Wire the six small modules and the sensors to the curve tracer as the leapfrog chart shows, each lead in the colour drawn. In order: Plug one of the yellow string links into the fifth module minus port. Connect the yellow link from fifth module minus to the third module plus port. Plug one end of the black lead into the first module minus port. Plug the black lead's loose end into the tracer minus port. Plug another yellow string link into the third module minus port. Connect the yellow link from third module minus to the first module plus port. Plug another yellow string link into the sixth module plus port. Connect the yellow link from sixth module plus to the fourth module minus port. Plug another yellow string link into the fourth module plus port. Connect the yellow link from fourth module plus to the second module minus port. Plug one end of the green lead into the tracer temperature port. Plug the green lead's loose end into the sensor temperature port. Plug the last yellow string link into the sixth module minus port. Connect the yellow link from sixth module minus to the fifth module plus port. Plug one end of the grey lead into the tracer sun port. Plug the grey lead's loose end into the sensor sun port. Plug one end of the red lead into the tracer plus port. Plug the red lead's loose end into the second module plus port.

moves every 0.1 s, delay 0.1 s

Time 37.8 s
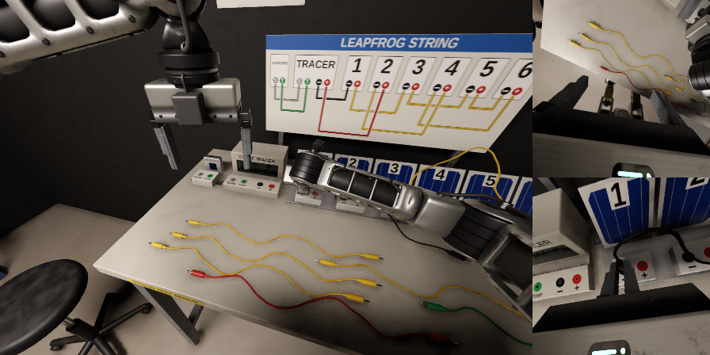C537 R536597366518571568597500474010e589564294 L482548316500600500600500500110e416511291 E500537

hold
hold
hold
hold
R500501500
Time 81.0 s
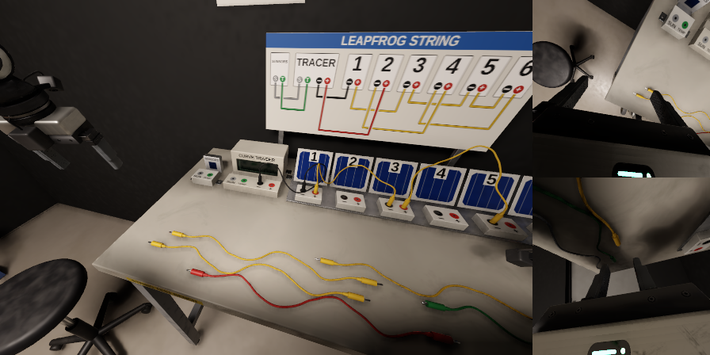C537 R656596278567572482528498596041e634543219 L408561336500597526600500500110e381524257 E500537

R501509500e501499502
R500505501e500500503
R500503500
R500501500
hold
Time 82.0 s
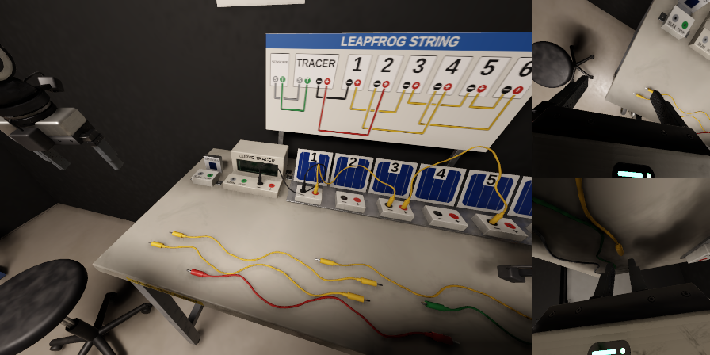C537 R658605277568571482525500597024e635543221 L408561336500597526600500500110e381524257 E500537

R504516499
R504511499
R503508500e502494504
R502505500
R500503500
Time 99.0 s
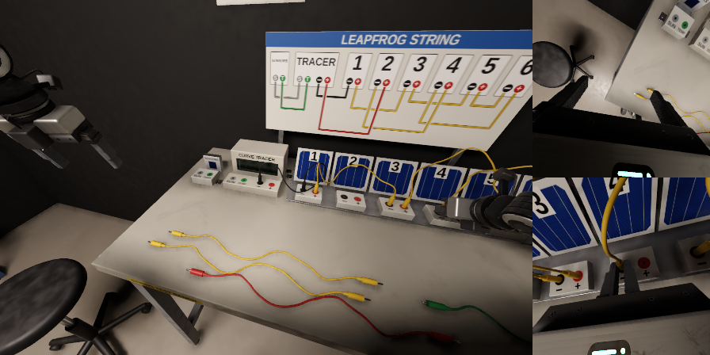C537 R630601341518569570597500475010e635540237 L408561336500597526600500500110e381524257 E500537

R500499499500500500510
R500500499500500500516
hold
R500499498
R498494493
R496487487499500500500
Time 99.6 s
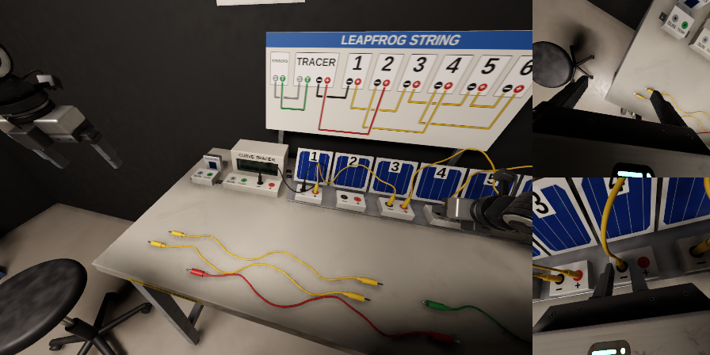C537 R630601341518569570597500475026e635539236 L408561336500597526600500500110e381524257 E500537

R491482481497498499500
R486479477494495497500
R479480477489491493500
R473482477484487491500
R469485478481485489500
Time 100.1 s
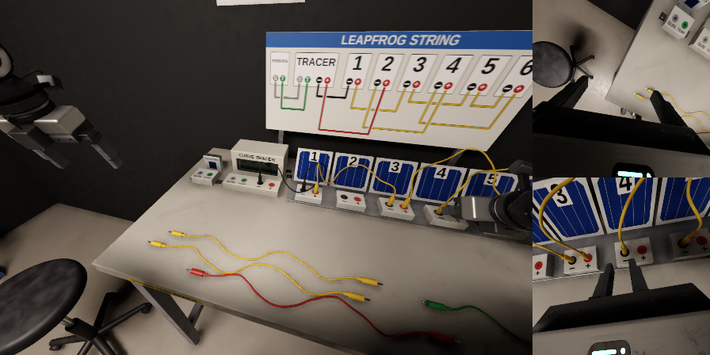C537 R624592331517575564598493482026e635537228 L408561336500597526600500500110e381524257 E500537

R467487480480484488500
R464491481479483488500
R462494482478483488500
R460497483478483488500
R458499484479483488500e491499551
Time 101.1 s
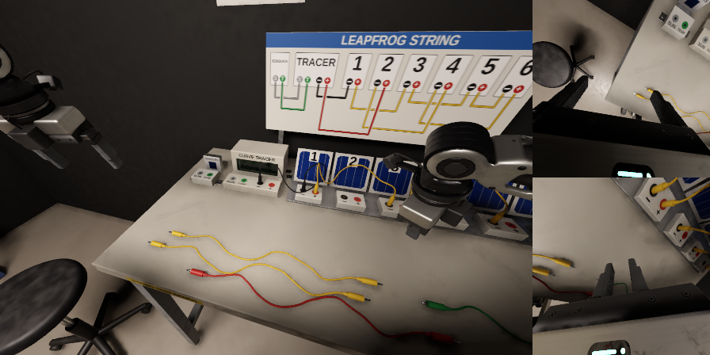C537 R584586311533594511575467558026e626537266 L408561336500597526600500500110e381523256 E500537

R461502486480483488507e455475549
R464506486479483488500e450474544
R466510486479484488514e445475539
R469514487480484489500e443483533
R473516488481485490503e443491527
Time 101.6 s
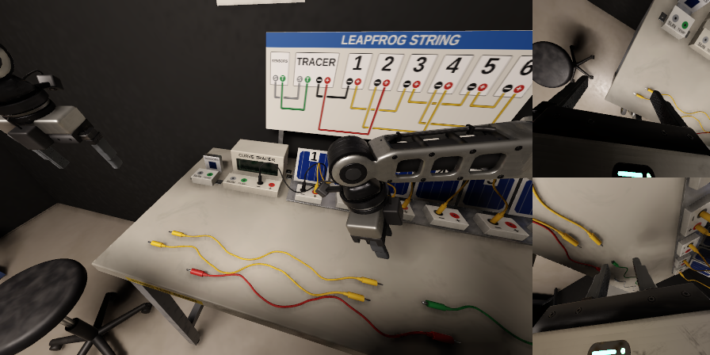C537 R563588303554583490545481587040e601524292 L408561336500597526600500500110e381523257 E500537

R478517490485488492500e451498520
R484517494489491494500e463500513
R492517497494495497500e476506508
R497515499498498499500e490507504
R499510499
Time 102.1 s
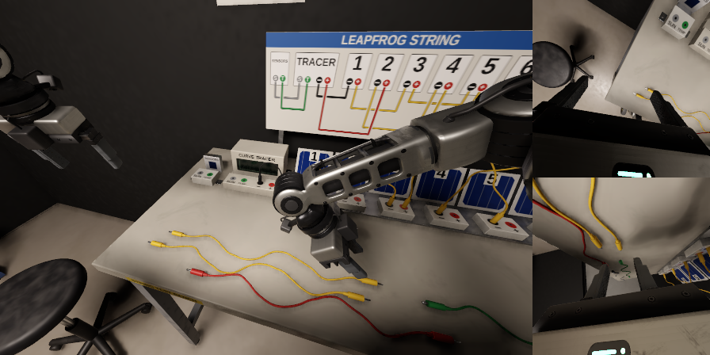C537 R553597299569571483525500597043e578523301 L408561336500597526600500500110e381523257 E500537

R500506500
R500503500
R500501500500500500500
hold
hold
R505505499500500500494
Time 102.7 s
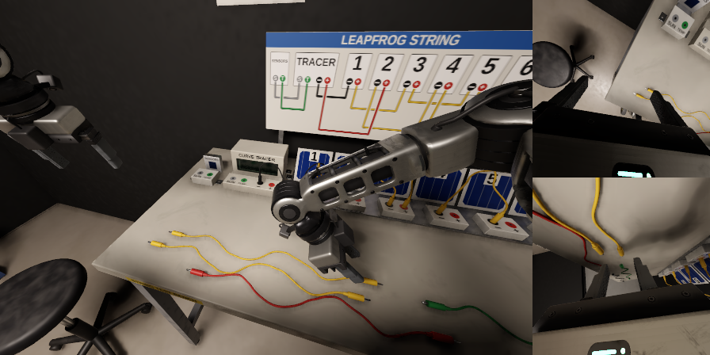C537 R553600299569571483525500597043e577525302 L408561336500597526600500500110e381523257 E500537

R511510498500500500482
R517516496
R519519495
R515517496
R509513498
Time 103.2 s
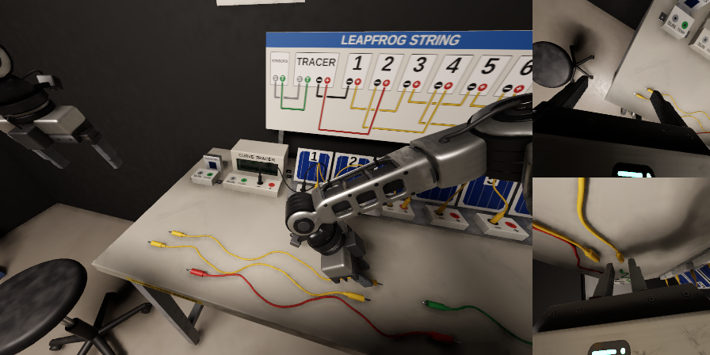C537 R561608297569571483525500597025e583529301 L408561336500597526600500500110e381523257 E500537

R505509499
R503506499
R501503500
hold
R500501500500500500474
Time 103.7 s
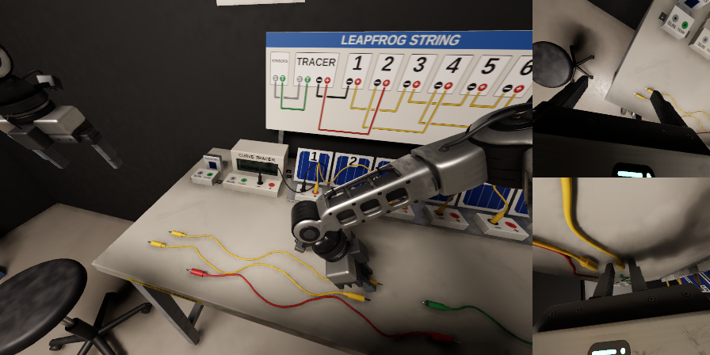C537 R562611297569571483525500597025e583530301 L408561336500597526600500500110e381523257 E500537

hold
hold
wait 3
R500497500
R501492501
R504483502503502502500
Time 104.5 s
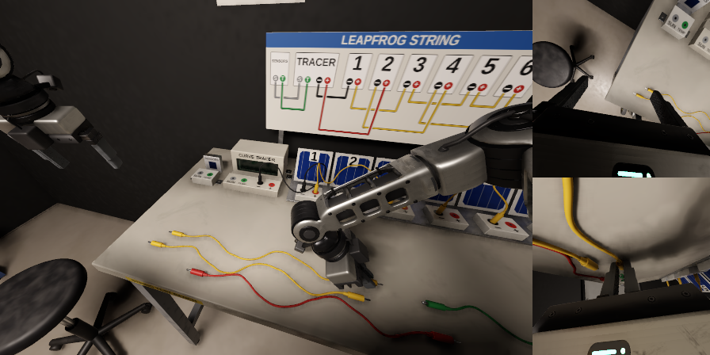C537 R562610297569571483525500597010e583530301 L408561336500597526600500500110e381523257 E500537

R507477503506505503500
R513473505510509506500
R519472508514512508500e539474475
R525473511518515510500
R528475513519517512500
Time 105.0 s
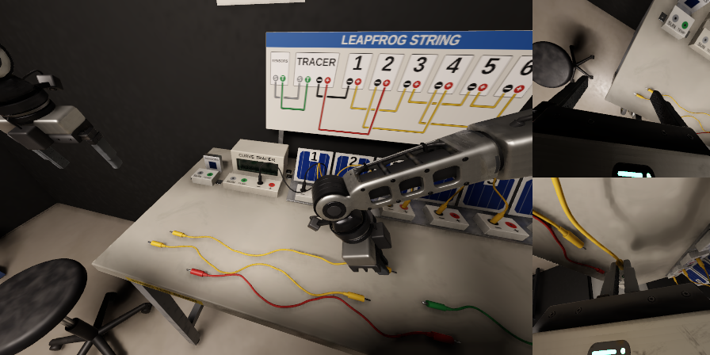C537 R568598299560579486537488592010e597520293 L408561336500597526600500500110e381523256 E500537

R530479514520517512500
R533484515521517511500
R537491515521517511500
R540496516521517512500
R542499516521517512500
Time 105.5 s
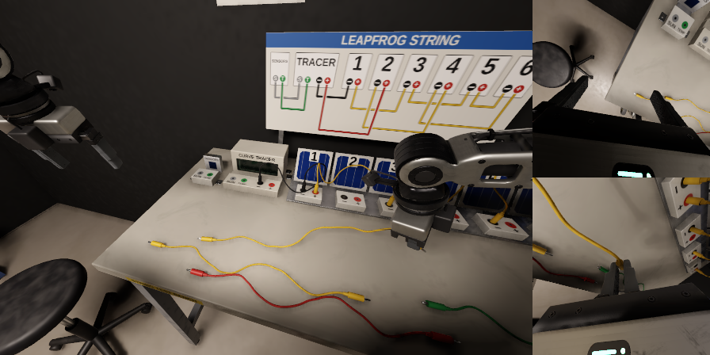C537 R585588307539592503567469567010e623519268 L408561336500597526600500500110e381523257 E500537

R543500516521517512500
R543500517521517512500
R544499517521517511500
R544498517521517511500
R542497518521517512500
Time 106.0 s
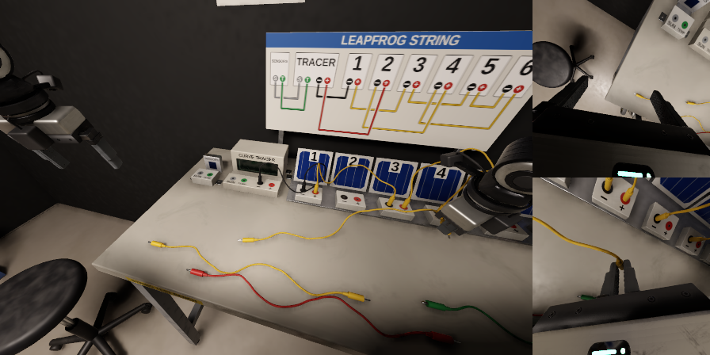C537 R608588316522593530591469529010e635535239 L408561336500597526600500500110e381523257 E500537

R541496520520517512500
R539494521520517512500
R536492523520516511500
R533491525519515510500
R528495527516513508500
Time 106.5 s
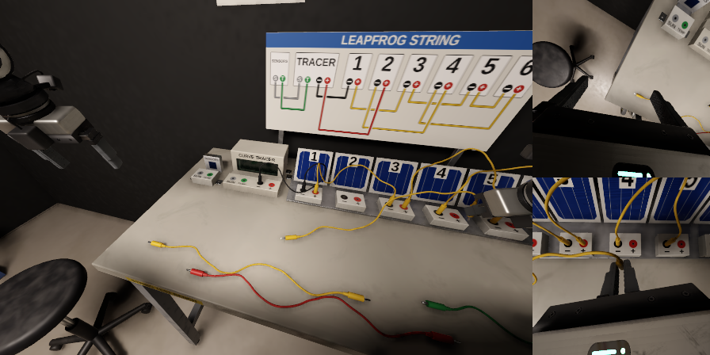C537 R631585328517579559599489487010e635544224 L408561336500597526600500500110e381523257 E500537

R522500527511509506500
R514506524506505504500
R507512518
R502516509501500500500
R499518502
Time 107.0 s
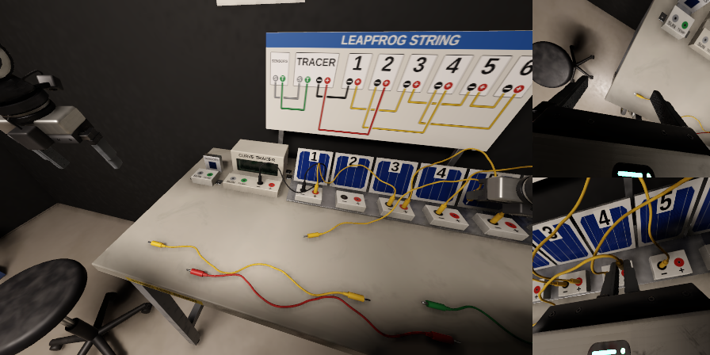C537 R640586339518571568597500474010e635541230 L408561336500597526600500500110e381523256 E500537

R498517498
R499515497
R499510498
R499506498
R499503499
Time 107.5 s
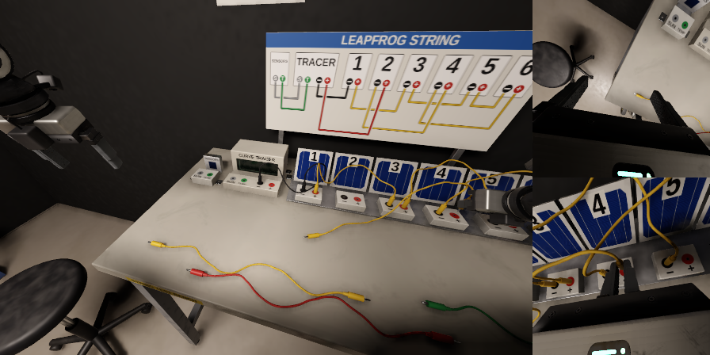C537 R640594339518571568597500475010e635541231 L408561336500597526600500500110e381523257 E500537

hold
hold
hold
R500500500
hold
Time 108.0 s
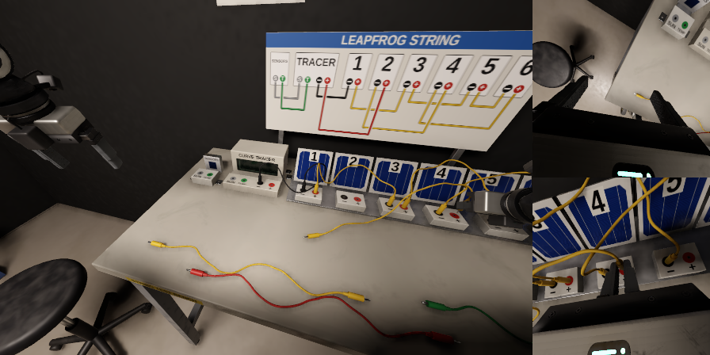C537 R640595339518571568597500475010e635541231 L408561336500597526600500500110e381523257 E500537

hold
hold
hold
R500501500
R500503500
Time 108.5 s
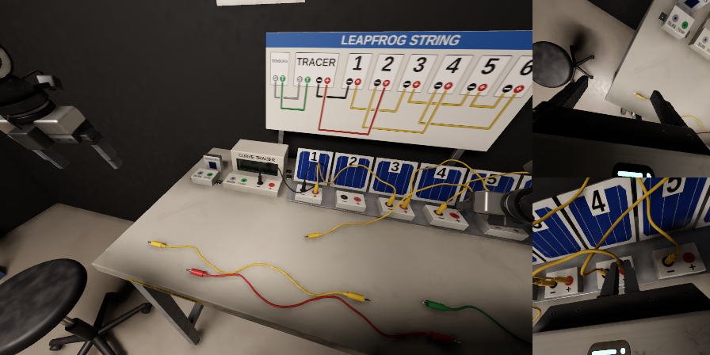C537 R640595339518571568597500475010e635541231 L408561336500597526600500500110e381523257 E500537

R501505500501500500500
R501506499
R501507499
R500508499
R500511499499500500500
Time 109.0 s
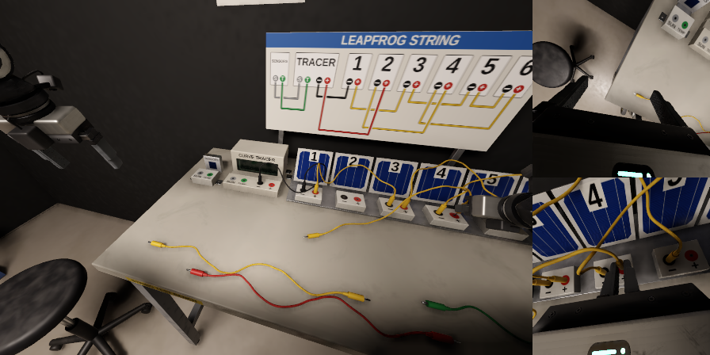C537 R640598339518570569597500475010e635541231 L408561336500597526600500500110e381523257 E500537

R501515498497501501500
R501518497496501501500
R501519497
R501518496497500500500
R501512496499500500500
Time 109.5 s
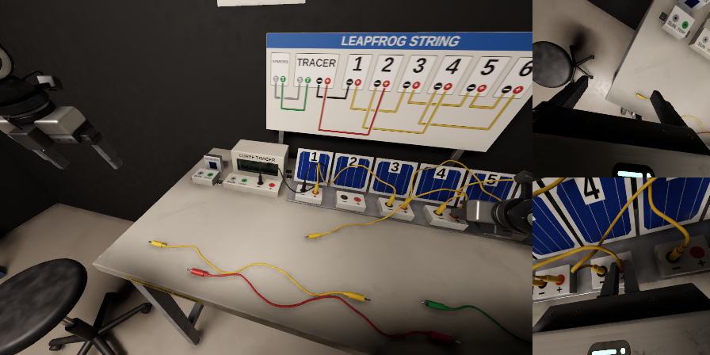C537 R640602339518570570597500475010e636540233 L408561336500597526600500500110e382523257 E500537

R501506498499500500500
R500499499499500500500
R500498500
hold
hold
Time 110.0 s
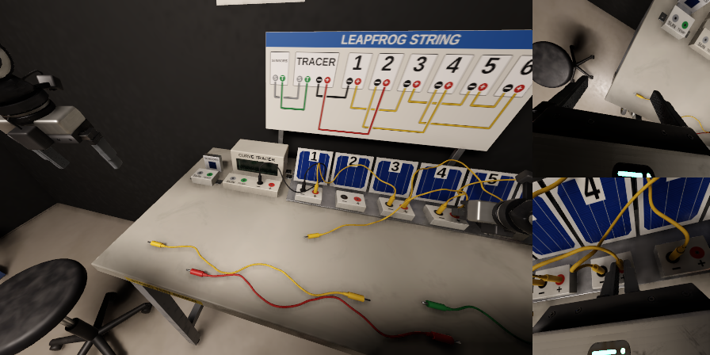C537 R640601339518570569597500475010e635540232 L408561336500597526600500500110e381523256 E500537

hold
hold
hold
R500500500
hold
hold
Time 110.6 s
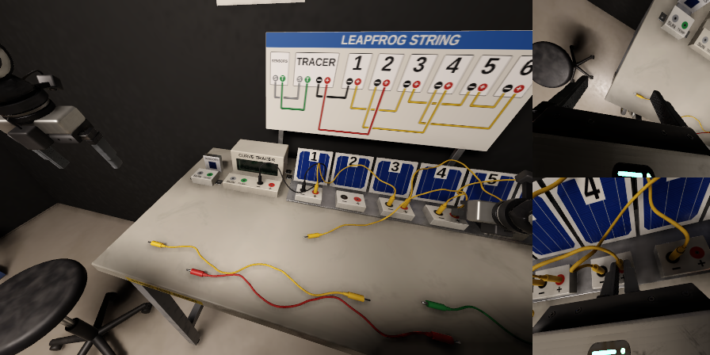C537 R640601339518570569597500475010e635540232 L408561336500597526600500500110e381523257 E500537

hold
R500499500500500500510
R500499499500500500516
hold
R500499498
R499494493
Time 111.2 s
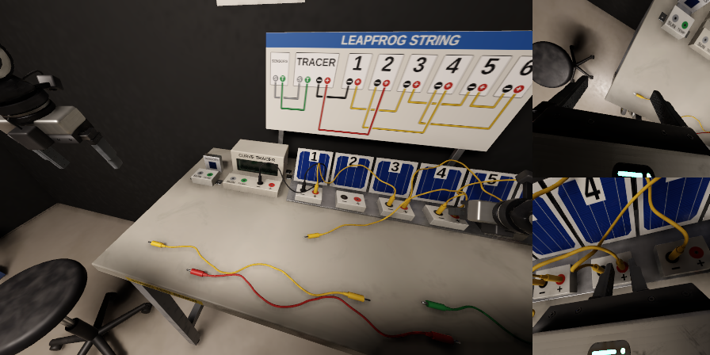C537 R640601339518569570597500475026e635540232 L408561336500597526600500500110e381523257 E500537

R496488487499501501500
R490482481497502503500
R483479477495504505503
R474480476491507510500
R466482477487510514500
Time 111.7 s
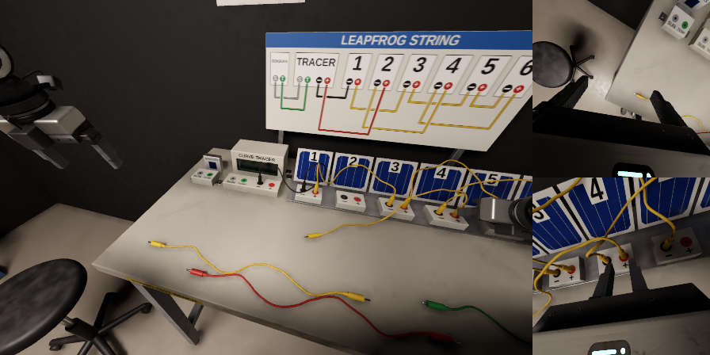C537 R634593330517574565595504470029e635544223 L408561336500597526600500500110e381523257 E500537

R459485480484512517500
R455488483482513518500
R452491489482513519500
R449494496482513519500
R447498502481514519500
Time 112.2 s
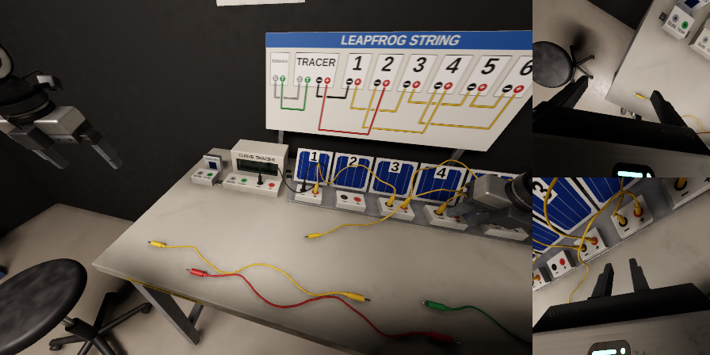C537 R614586321504591541584519449029e635540230 L408561336500597526600500500110e381523257 E500537

R445500507481514520500
R444501509482514520500
R445500510483514519500
R445500510483513519500e485488540
R445501509483513519504e484490536
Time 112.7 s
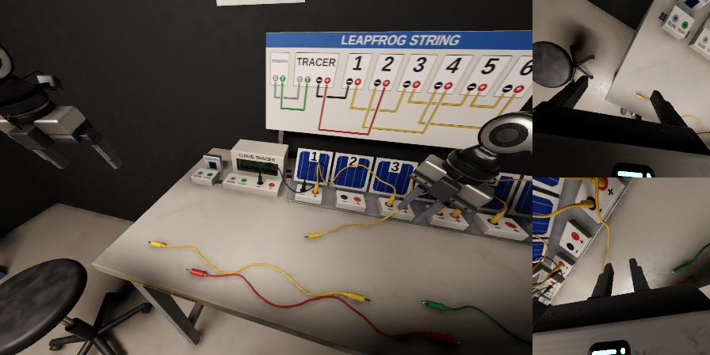C537 R585586324477597511559523423029e631531254 L408561336500597526600500500110e381523257 E500537

R448504507483514519500
R451508506482514519507
R454513504483513519500
R458517502485512518504
R468519500488510514500
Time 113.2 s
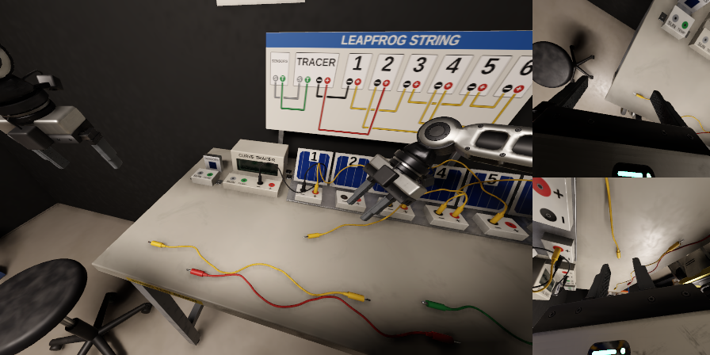C537 R558589328445583491531510405040e623531271 L408561336500597526600500500110e381523257 E500537

R477519500491508510500
R487517500495504506500
R495515500499502503500
R500510500
R501506500500500500500
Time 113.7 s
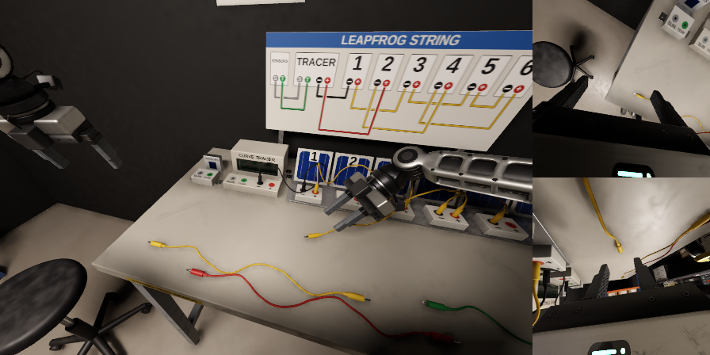C537 R546598328431571487519500402044e620538276 L408561336500597526600500500110e381523257 E500537

R500503500
hold
hold
hold
R495505499500500500493
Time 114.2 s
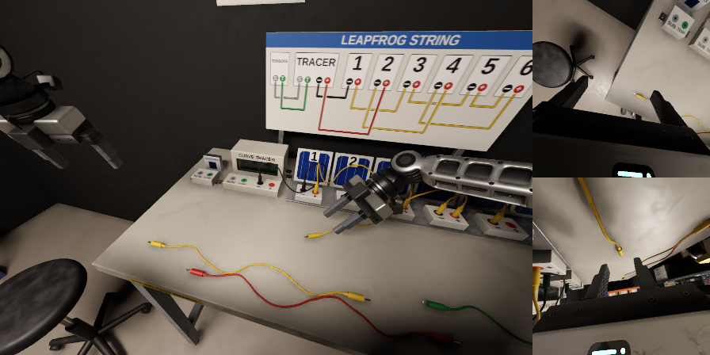C537 R546600328431571487519500402044e620539276 L408561336500597526600500500110e381523257 E500537

R489510498500501500482
R482516497e494504507
R479519496e492505509
R483518496e492505509
R490514498
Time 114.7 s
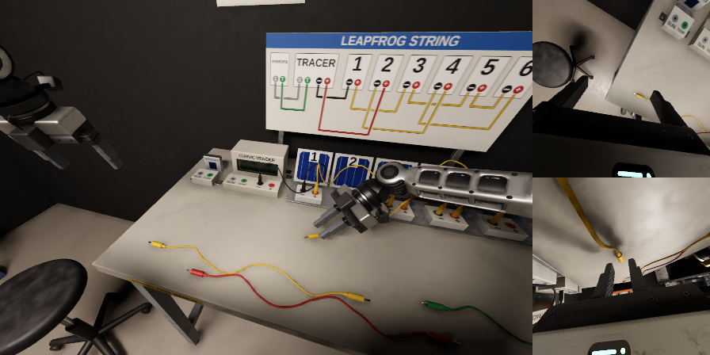C537 R539608326430571487518500402026e617541279 L408561336500597526600500500110e381523257 E500537

R495509500
R497506500501501500497
R499503500500501500497
R500501499500500500500
hold
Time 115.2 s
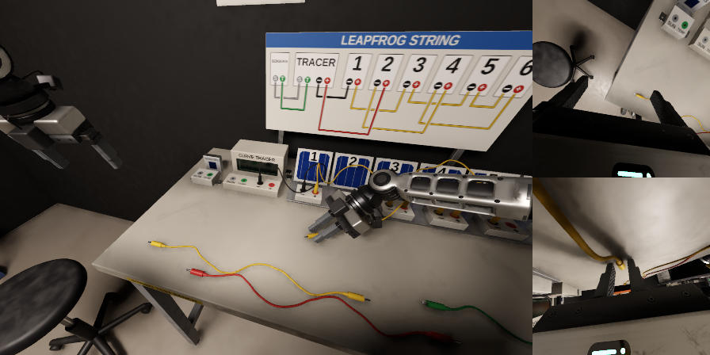C537 R537611326430571488517500401023e615543281 L408561336500597526600500500110e381523257 E500537

R500501499500500500477
hold
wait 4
R500497500
R500493500
R501485501502498498500
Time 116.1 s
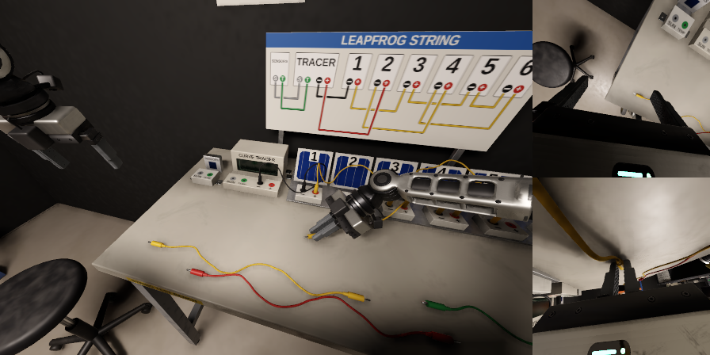C537 R537610326430571488517500401010e616542280 L408561336500597526600500500110e381523257 E500537

R504481502505496495500
R508480505509493490500
R511481507512490486500
R513483508515488483500
R514485510516486482500e494473503
